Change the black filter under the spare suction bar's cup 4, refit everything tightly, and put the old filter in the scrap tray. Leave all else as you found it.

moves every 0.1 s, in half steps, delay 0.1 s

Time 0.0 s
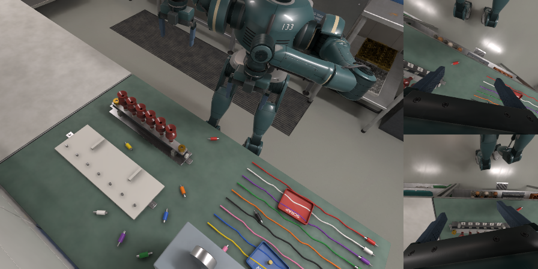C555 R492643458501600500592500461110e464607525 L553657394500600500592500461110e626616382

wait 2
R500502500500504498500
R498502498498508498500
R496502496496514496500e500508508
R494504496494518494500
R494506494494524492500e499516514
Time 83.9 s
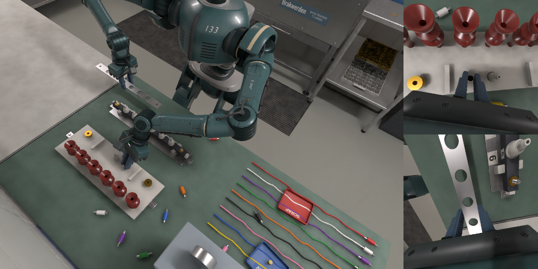C555 R439695444499600501439500421031e401617504 L450705352461587471439500579023e544639357

hold
L500496500
L500482500
L504464498502498500500
L518454491502492498500
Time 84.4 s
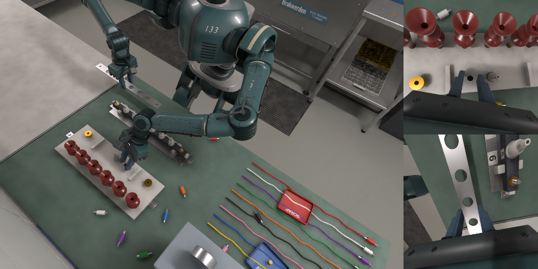C555 R439695444499600501439500421031e401617504 L450701352461588471439499579028e545638356

L537456480502486498500
L560466465504482498500
L578476454504480498500
L588486448502478498500e574484489
L592492448502480498500e576486496
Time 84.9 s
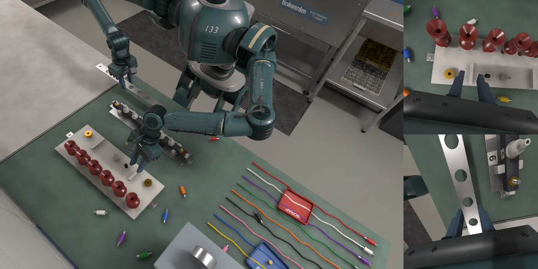C555 R439695444499600501439500421031e401617504 L467693342468589467426499568028e559633353

L590498450502480498500e574494497
L590500448502480496500e572498503
L590500448502482498500e572496507
L592502448500482498500
L592500448500480498500
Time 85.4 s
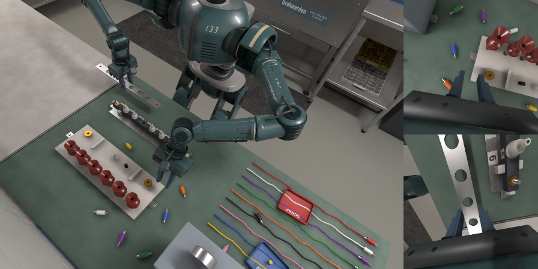C555 R439695444499600501439500421031e401617505 L492692328476590463416499553028e580632354

L590500448500480498500
L592502448500480498500
L592500448500480498500
L592500448500480500500
L590500450498482500500e551498522
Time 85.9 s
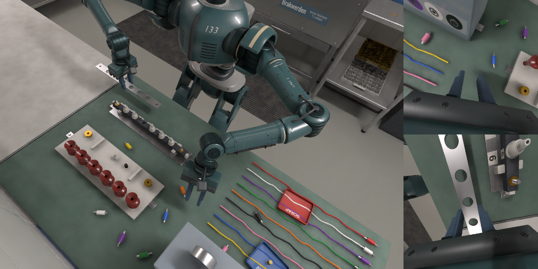C555 R439695444499600501439500421031e401617505 L516692313484590459407500537028e596633359

L590500450498482500500e547496522
L590498448498480500500e543500522
L592500448498480498500e539502520
L590500448498482500500e535502520
L590498448496482500500e531502519
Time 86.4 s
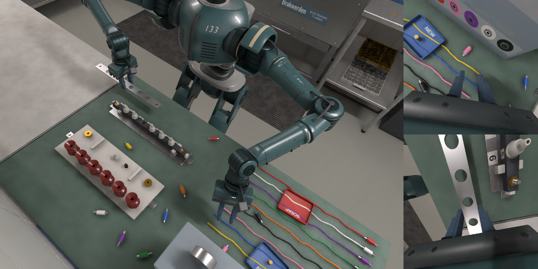C555 R439695444499600501439500421031e401617504 L541692299491589456402500520028e608632365

L590500448496480500500e527502517
L590500448496480500500e521502515
L590500450496482500500e517502511
L582502454496482500500e512502509
L572504461496484500500e506502504
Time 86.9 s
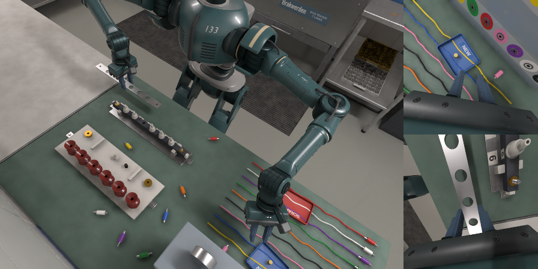C555 R439695444499600501439500421031e401617504 L565692285499588452400500502028e613633369

L553508470496488500500e502502500
L535508480498490500500
L518506489
hold
hold
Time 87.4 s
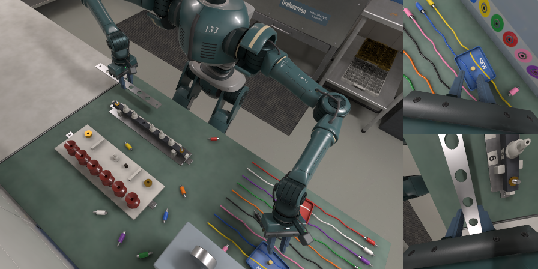C555 R439695444499600501439500421031e401617505 L573694280503587451400500495028e613633369

hold
L495512488
L495524472
L494534466
L495538468
L497538480
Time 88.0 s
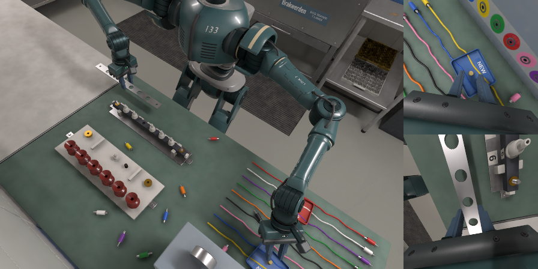C555 R439695444499600501439500421031e401617504 L572700274503587451400500495028e607635365

L500534492
L500520500
hold
hold
L500498500500500500472
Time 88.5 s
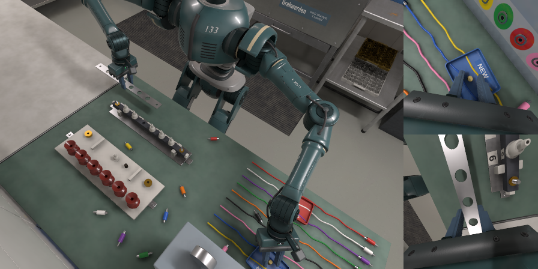C555 R439695444499600501439500421031e401617504 L572705273503587451400500495028e605637364

hold
hold
hold
hold
hold
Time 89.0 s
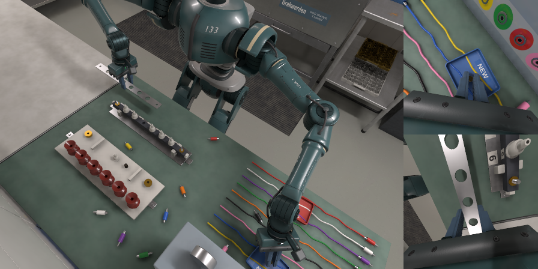C555 R439695444499600501439500421031e401617504 L572705273503587451400500495010e605637364

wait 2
L500482500500502500500
L496462504502506500500
L483446519504512500500
L468442536506520500500
L452450554506524498500
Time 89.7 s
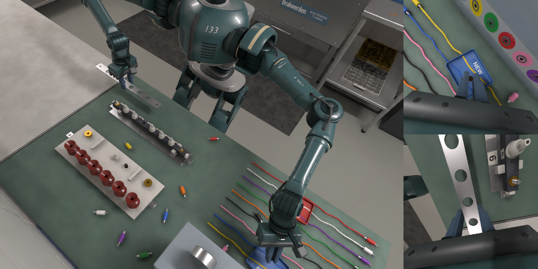C555 R439695444499600501439500421031e401617504 L568695277498588453400500504010e609634366

L439464569506524498500
L431478573506522498500
L429488575506522498500
L430492577504522500500e506492504
L430494577504520500500
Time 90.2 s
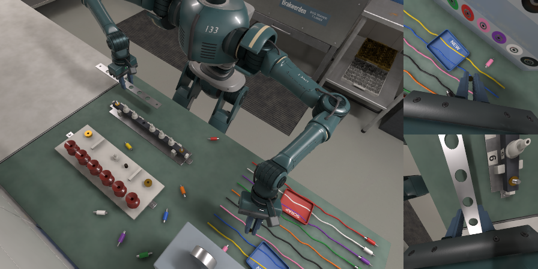C555 R439695444499600501439500421031e401617504 L550689297491590458403502525010e613632369

L430494577504520500500
L430496577504520500500
L430494577504522500500
L430494577504522502500
Re502500500 L430494577504520502500e479492485
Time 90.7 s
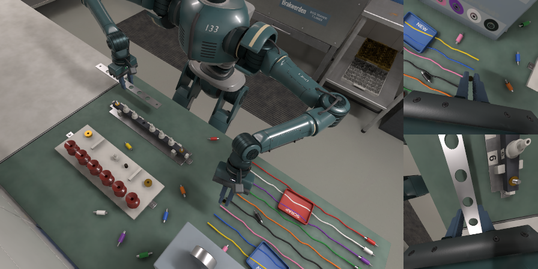C555 R439695444499600501439500421031e400617504 L531687318483591463410501544010e611632367

L430496577502520500500e475490483
L430494577500522500500e465492480
L430494577502522502500
L430494577502520502500
L430494577502520502500
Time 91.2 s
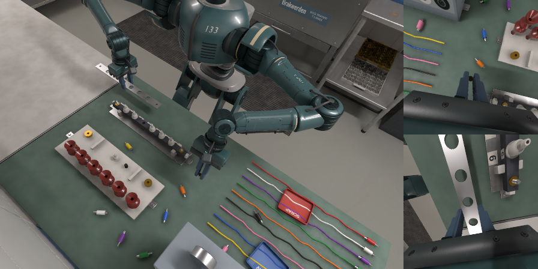C555 R439695444499600501439500421031e401617504 L512685339476592468420500560010e601630361

L430494577500520502500
L430494577500522502500e439488477
L430494577500522502500
L430492577500520502500
L430492577498520504500
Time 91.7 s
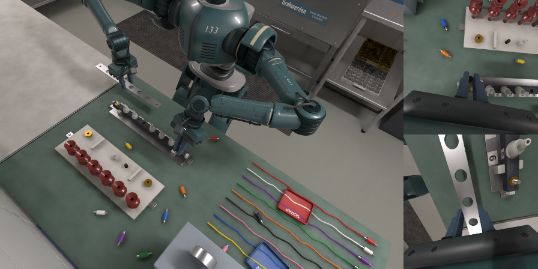C555 R439695444499600501439500421031e401617504 L493683361469591474434499575010e584628355

L430492577498522504500
L430494577498522504500e418488492
L430494577498520504500
L430496577498520504500
L431500575498522504500
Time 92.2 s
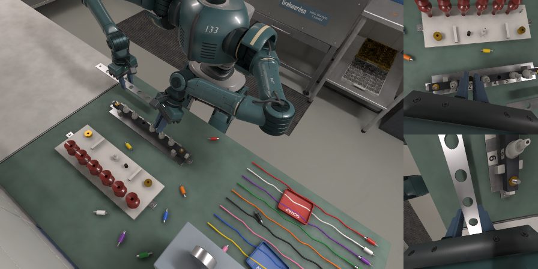C555 R439695444499600501439500421031e401617504 L474682382461590479449499586010e560626354

L435508573496522504500
L441516567496522504500
L458530548496518504500
L475540525498514504500e476518505
L490542510
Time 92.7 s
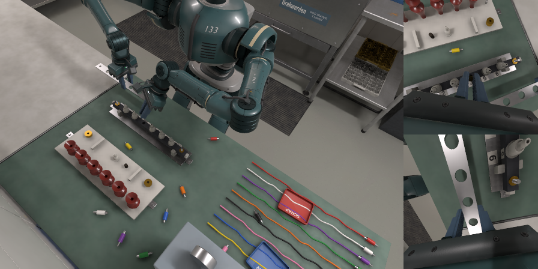C555 R439695444499600501439500421031e401617504 L461688397454587483466500594010e543630357

L498538502
L500524500
hold
hold
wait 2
L500508500
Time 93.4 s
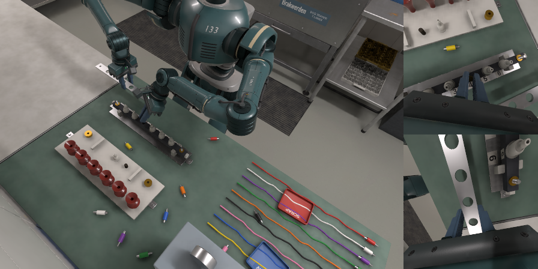C555 R439695444499600501439500421031e401617504 L461693397454587484467500594010e542633357

L500518500
L500522500
L500518500
L502512500
L502508500
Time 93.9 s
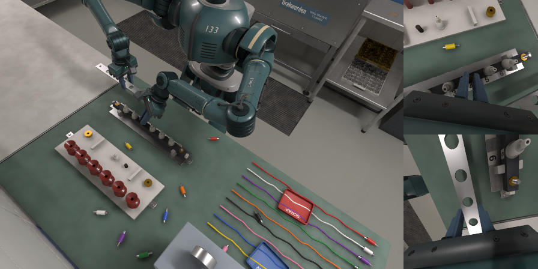C555 R439695444499600501439500421031e401617504 L461697397453587484466500594010e542635357

hold
hold
L500510500
L500516500
L498520500
L498524498502500496500
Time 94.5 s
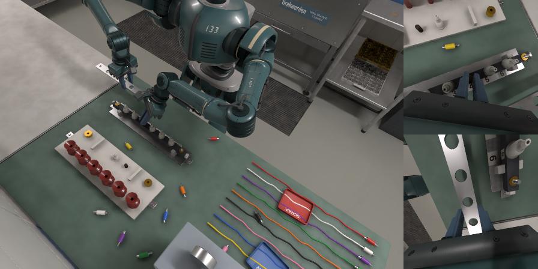C555 R439695444499600501439500421031e401617504 L461697397453587484466500594010e542636357

L498526498
hold
hold
L500514500502500498500
L502504500500500498522
L502502500
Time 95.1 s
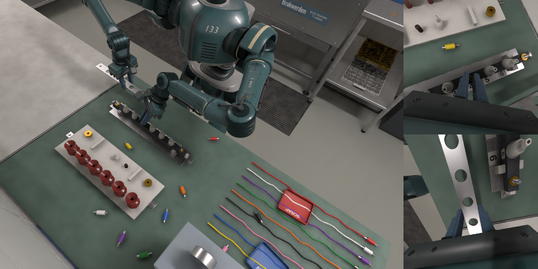C555 R439695444499600501439500421031e401617504 L461697397453587484467500594011e542636357

hold
hold
hold
hold
L500496500
L500480500
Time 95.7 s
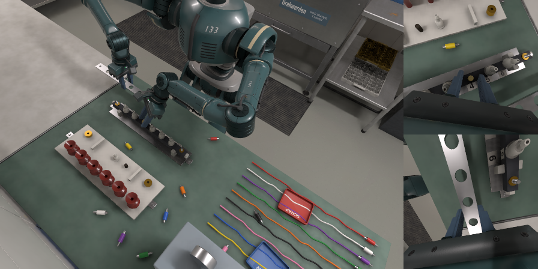C555 R439695444499600501439500421031e401617504 L461697397454587484467500594032e542636357

L500462500e502472498
L500456498e504470500
L496458492500498500500e502474500
L485470475502492500500e502482500
L472482451502488500500
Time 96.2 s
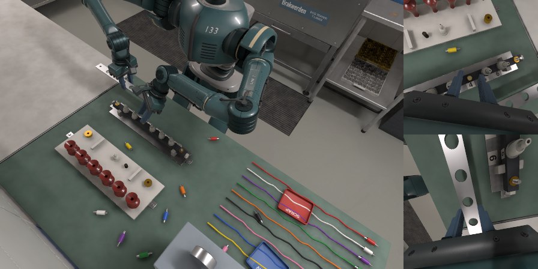C555 R439695444499600501439500421031e401617504 L460688396454587483465500594032e543629357

L461494430500484500500
L452498414500482500500
L448504408500482500500
L446510408500482500500
L450520414498482500500e474512509
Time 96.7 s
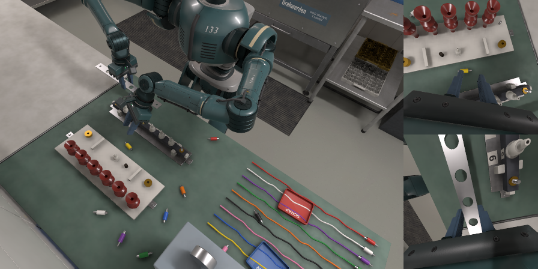C555 R439695444499600501439500421031e401617504 L448687375458588477451499587032e539631358

L458528424498482502500e470512511
L472534447498484502500
L485536473498488502500
L494522490
hold
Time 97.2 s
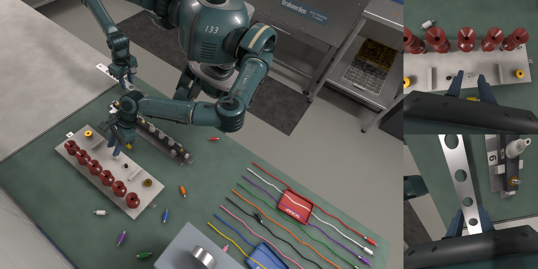C555 R439695444499600501439500421031e401617504 L439695360461587471440500580032e534635360

L500500500500500500500
hold
L500504500
L500514502
L500526502
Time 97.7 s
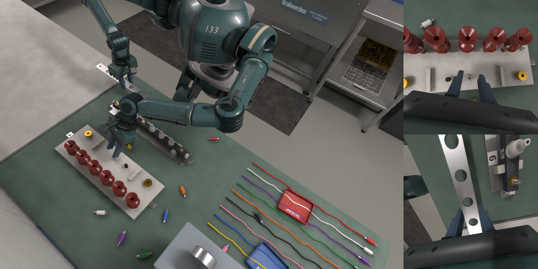C555 R439695444499600501439500421031e401617504 L439696360460587470440500580032e534636360

L500534500
L500536500
L500532500500500498500
L500526500
L500516500
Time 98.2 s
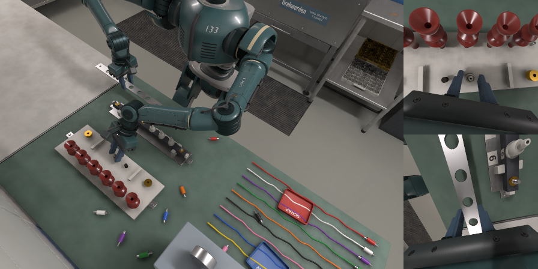C555 R439695444499600501439500421031e401617504 L439705360461587471440500580032e533640361

hold
hold
L500498500500500500468
hold
L500500500
hold
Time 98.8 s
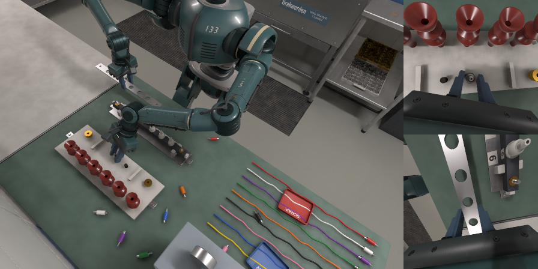C555 R439695444499600501439500421031e401617504 L439705360461587471440500580019e533640361

hold
hold
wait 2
L502480502
L502458506
L509436518
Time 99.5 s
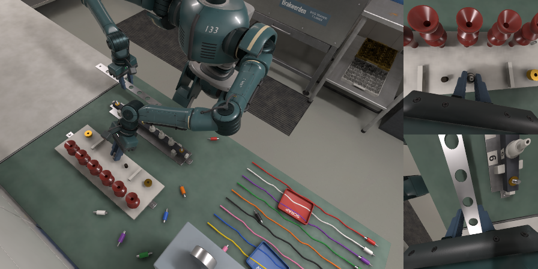C555 R439695444499600501439500421031e401617504 L440701361461587471440500580017e533638361

L520428533
L533434555
L543448574e518460493
L550466586
L552482590
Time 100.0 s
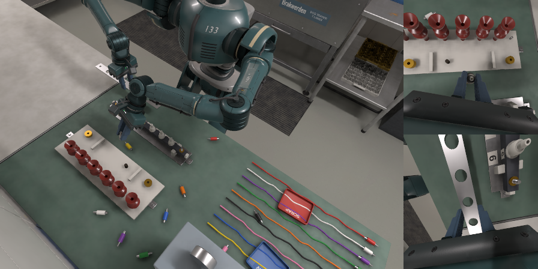C555 R439695444499600501439500421031e401617504 L449686377461587470440500580017e538629359

L550494590
L548502584
L537512566
L524522545
L513532521
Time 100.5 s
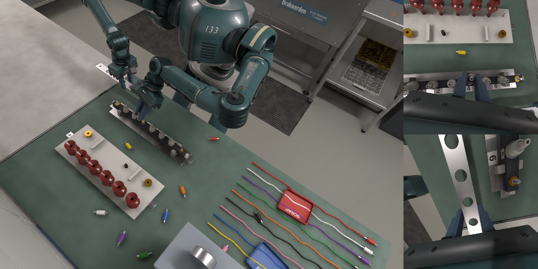C555 R439695444499600501439500421031e401617504 L460687396461587470439500580017e535629360

L504536506
L500524500
hold
L500500500
hold
L500500500
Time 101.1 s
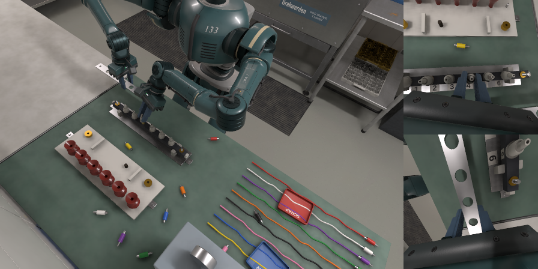C555 R439695444499600501439500421031e401617504 L461692397461587471440500580017e535632360

L500506500e496496502
L500512500
L500516500
L500518500502500500500
L500516500
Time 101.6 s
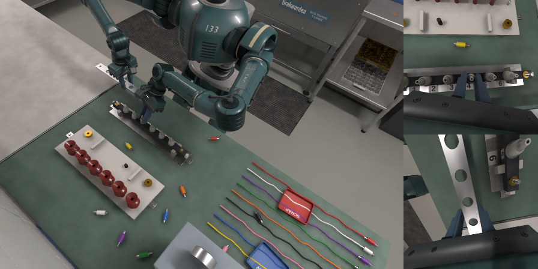C555 R439695444499600501439500421031e401616504 L461695397461588471440500580017e535633360

L500514500
L500508500
hold
hold
L502500500500500500515
hold
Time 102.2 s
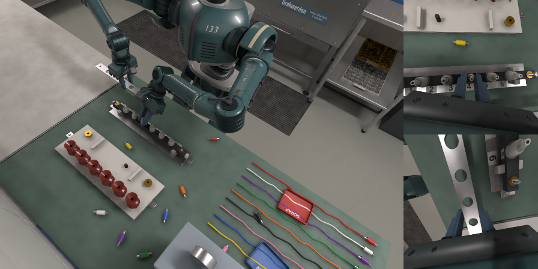C555 R439695444499600501439500421031e401616504 L461697397461588471440500580017e535634360

hold
hold
hold
hold
L500490500
L500472500
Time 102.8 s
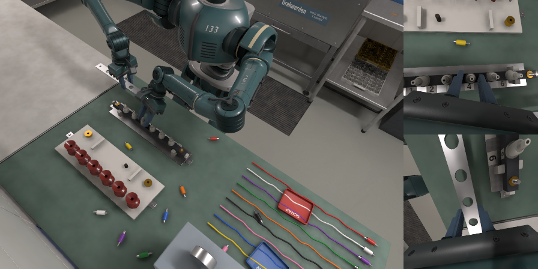C555 R439695444499600501439500421031e401616504 L461697397461588471440500580032e535634360

L500458500
L500458498502498500500
L503466486508490500512
L506478464516478499500
R500490498 L511490439522466497500
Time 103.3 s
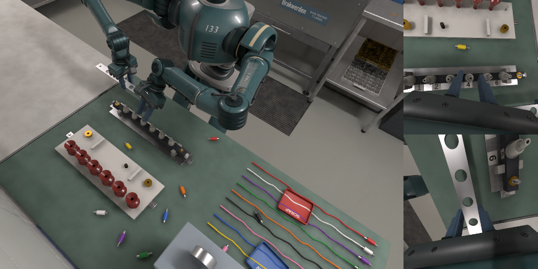C555 R439695444499600501439500421031e401616504 L462687395463589473435497576038e539630358

R502472496 L516498421526456497500
R511460481 L520502407528450497500
R522456459 L521506401528448495500
R533462436 L521508397526448493500e534504490
R542474422 L519508397524448493500e522502495
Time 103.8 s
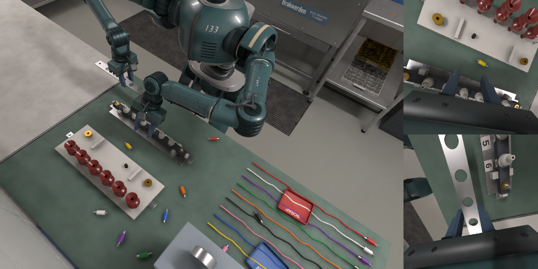C555 R442686438499600501439500421031e402611495 L466687371477596483409485539044e551633355

R548486416 L519508399522448491500e512504497
R548494412 L521512401522446489500
R548498412 L520518405520444489500
R548500412e542496408 L518526413517444487500
R548502414e546498414 L513532433513450487500
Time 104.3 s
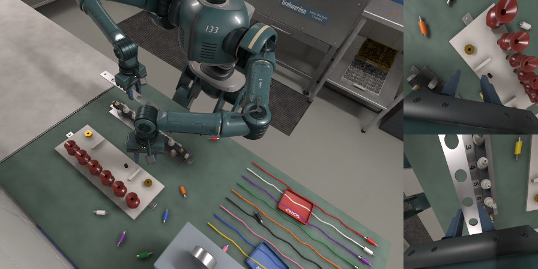C555 R455684415500600502439501421031e411608468 L471691344493600495401492486044e549635355

R546502416e546506422 L510534459510462490500
R541506426e545510432 L505526482504476492500
R533510438 L502514494
R522516457
R513524475
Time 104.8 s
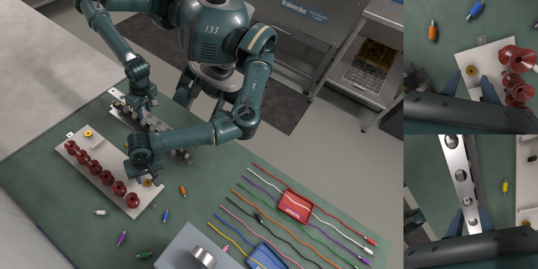C555 R467686395500600501439501421031e422611451 L473697336501600500407501462044e545637356

R506530490
R502528498
R500520502
R500508502
R500502500
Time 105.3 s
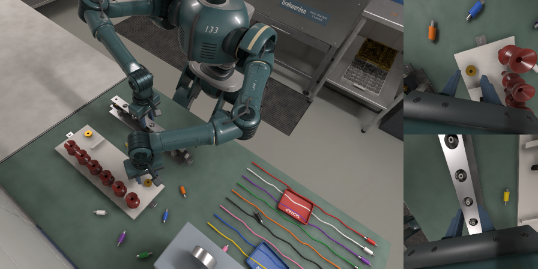C555 R468692393500600501439501421031e423615449 L473697336501600500407501462044e545637356

hold
hold
R500506500
R500512500
R500516500
R498516500
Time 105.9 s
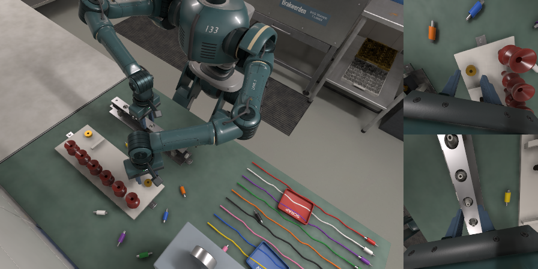C555 R468694393500600501439501421031e423616448 L473697336501600500407501462044e545637356

R498514500
R500512500
R502508500
hold
hold
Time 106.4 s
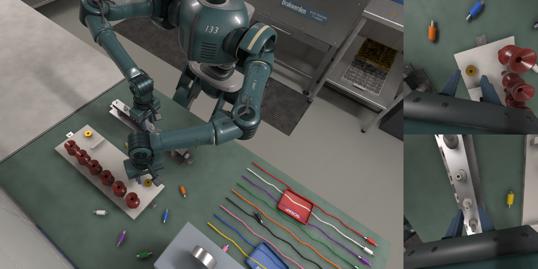C555 R468697393500600501439501421031e423617448 L473697336501600500407501462044e545637356

hold
R500502500500500500515
hold
hold
hold
R500490500
